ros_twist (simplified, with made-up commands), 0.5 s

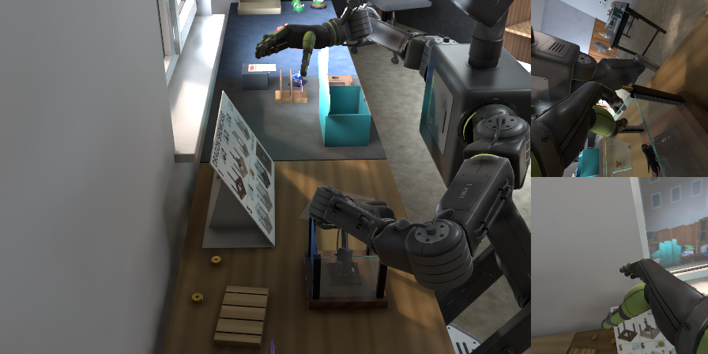R 455 -92 1277, 50 72 -48, 86 -36 35, 96, tips 15 -12 123, 21 106 124, 4 106 125, -13 107 122, -28 104 102. L 244 153 936, -12 -49 -86, 99 1 -15, 14, tips 14 -33 124, 23 -62 126, 7 -62 125, -10 -42 59, -21 -38 56. Camera 480 1144 1754, 1 -84 -54, -100 0 -2

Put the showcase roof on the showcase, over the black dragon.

right_twist: {linear: {x: 0.000, y: 0.000, z: 0.000}, angular: {x: 0.00, y: 0.00, z: 0.00}}
right_gripper: {position: 0.096}
right_thumb: {thumb_x: 0.000, thumb_y: 0.000, thumb_z: 0.000}
right_index: {index_x: 0.000, index_y: 0.000, index_z: 0.000}
right_middle: {middle_x: 0.000, middle_y: 0.000, middle_z: 0.000}
right_ring: {ring_x: 0.000, ring_y: 0.000, ring_z: 0.000}
right_little: {little_x: 0.000, little_y: 0.000, little_z: 0.000}
left_twist: {linear: {x: 0.000, y: 0.002, z: 0.062}, angular: {x: 0.00, y: 0.00, z: 0.00}}
left_gripper: {position: 0.016}
left_thumb: {thumb_x: 0.000, thumb_y: -0.003, thumb_z: 0.002}
left_index: {index_x: 0.000, index_y: 0.005, index_z: 0.002}
left_middle: {middle_x: 0.000, middle_y: 0.004, middle_z: 0.001}
left_ring: {ring_x: 0.001, ring_y: 0.003, ring_z: 0.005}
left_little: {little_x: 0.000, little_y: 0.000, little_z: 0.000}
